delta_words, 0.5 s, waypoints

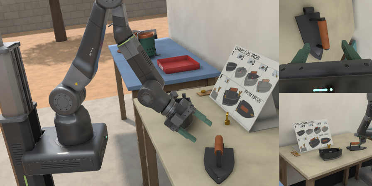R 162 553 1006, 75 64 -19, 60 -77 -21, 80. Camera 1469, -4 36 93, 99 10 0

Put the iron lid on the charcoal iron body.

R right 8 down 11 near 9 tipnear 2 ccw 3 tipleft 1
